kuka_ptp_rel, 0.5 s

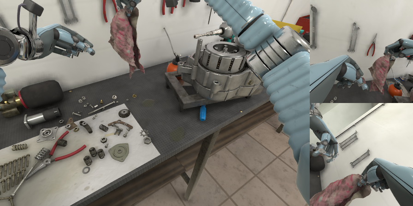R joints 80 54 -35 67 97 -51 -36, 730 -129 1234, 42 13 -90, 56 74 37, 0, tips 17 83 125, 18 95 128, 6 70 80, -10 65 58, -22 62 51. L joints 55 28 -10 104 41 -73 69, 647 13 1162, 6 -80 -60, -100 -5 -3, 16, tips 17 -60 127, 16 -116 127, 7 -69 82, -9 -63 72, -20 -61 63. Torso joints 391. Head -19 41. Camera 126 -27 1356, 71 -24 -66, -32 -95 0

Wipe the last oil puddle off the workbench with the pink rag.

R: PTP_REL {A1 -0.18, A2 -2.26, A3 7.61, A4 -10.44, A5 12.22, A6 -13.80, A7 -28.64}
L: PTP_REL {A1 1.47, A2 -4.43, A3 -2.88, A4 -6.36, A5 -3.33, A6 3.99, A7 0.32}
L: GRIP(14.2)
